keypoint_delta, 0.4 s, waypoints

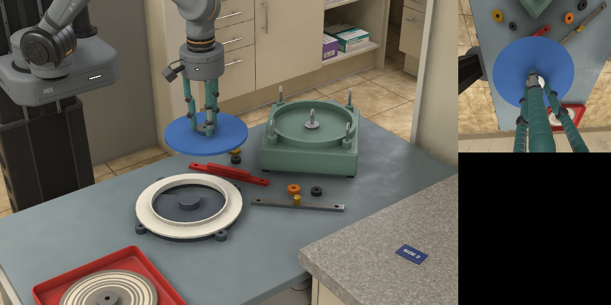R -82 798 1406, 0 100 0, 98 0 -19, 41. Base. Camera 993, -2 53 85, 100 3 0

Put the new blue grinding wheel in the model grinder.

R500498501506500499495500501 B499622500
